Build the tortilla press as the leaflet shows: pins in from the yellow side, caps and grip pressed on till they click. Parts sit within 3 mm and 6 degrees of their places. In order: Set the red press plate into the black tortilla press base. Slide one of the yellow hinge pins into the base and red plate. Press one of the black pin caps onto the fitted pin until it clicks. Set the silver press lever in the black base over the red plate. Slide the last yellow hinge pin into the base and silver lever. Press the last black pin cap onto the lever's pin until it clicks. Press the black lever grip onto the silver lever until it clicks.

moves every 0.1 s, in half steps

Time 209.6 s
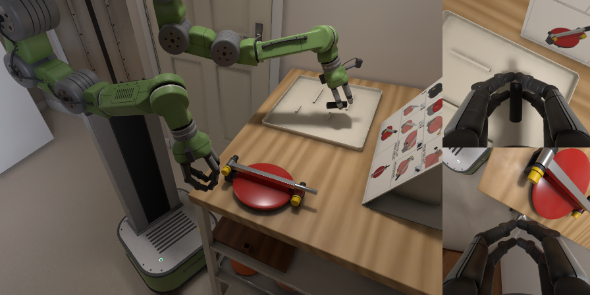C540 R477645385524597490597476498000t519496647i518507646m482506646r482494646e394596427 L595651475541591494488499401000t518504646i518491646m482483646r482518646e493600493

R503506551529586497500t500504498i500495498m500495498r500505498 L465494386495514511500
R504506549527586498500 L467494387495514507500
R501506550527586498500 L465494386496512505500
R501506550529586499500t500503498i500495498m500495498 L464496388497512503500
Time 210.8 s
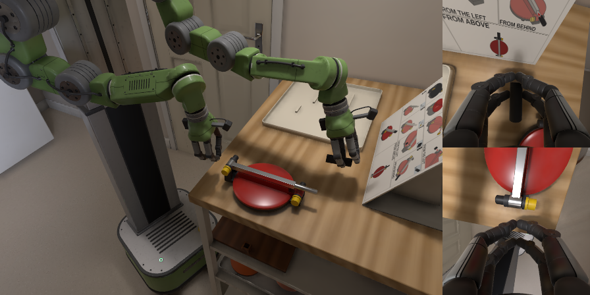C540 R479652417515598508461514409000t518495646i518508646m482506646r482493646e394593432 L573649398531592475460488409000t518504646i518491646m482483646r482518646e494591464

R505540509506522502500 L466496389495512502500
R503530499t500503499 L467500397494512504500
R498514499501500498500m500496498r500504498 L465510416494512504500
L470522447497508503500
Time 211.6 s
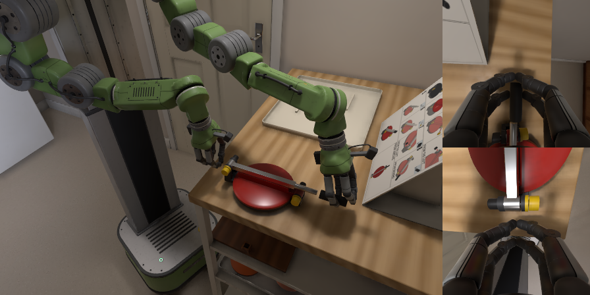C540 R480658418515598510452516414000t518495646i518508646m482506646r482493646e395595432 L563655373525591468451483414000t518504646i518491646m482483646r482518646e496586450

Rt500502498m500497498 L499498502
Ri500496499r500503498
L497498501
hold
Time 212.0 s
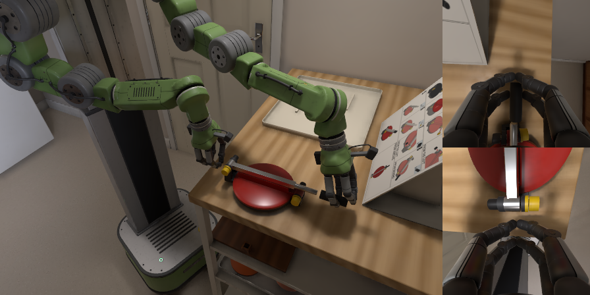C540 R480658418515598510452516414000t518495646i518508646m482506646r482493646e395595432 L563656372525591468451483414000t518504646i518491646m482483646r482518646e496586450

R499500502 L497498503
Rt500503499
hold
hold
R503498499 L492500508
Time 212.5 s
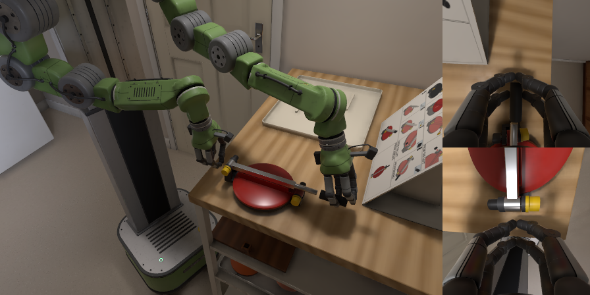C540 R480658418515598510452516413000t518495646i518508646m482506646r482493646e395595432 L563656373525591468451483414000t518504646i518491646m482483646r482518646e496586450

R510498498 L488500512
R512498498e518510494 L486500512e496504505
R510500498e515512495 L487496510e492506508
Re510506498 L485498511e490512509
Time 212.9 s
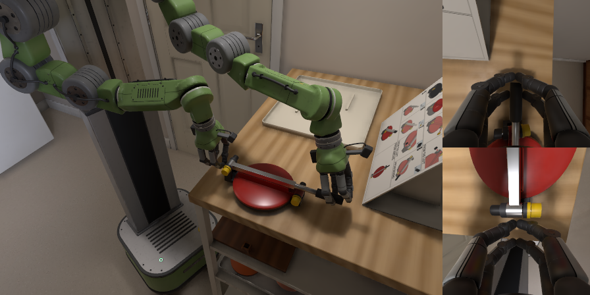C540 R483658417515598510452516413000t518495646i518508646m482506646r482493646e398596431 L561656375525591468451483414000t518504646i518491646m482483646r482518646e494588452

L481498509499500502500e492510508
R497498501 L478498511503500508500e497500501
L472500515508502512500e503492497
L470500516508504516500e507486494
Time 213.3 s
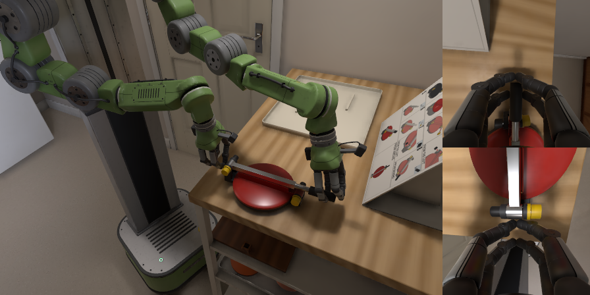C540 R483658417515598510452516413000t518495646i518508646m482506646r482493646e398596431 L556656377520593470452483414000t518504646i518491646m482483646r482517646e492589454

Re503500499 L469500517510504517500e509482495
L471500518508502516500
L472500515507502514500
L483498510505502509500
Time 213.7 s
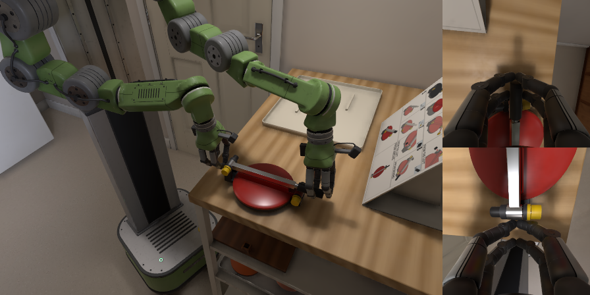C540 R483658417515598510452516413000t518495646i518508646m482506646r482493646e398596431 L550657381508597476452482414000t518504646i518491646m482483646r482517646e493587454

hold
hold
hold
hold
L497498501
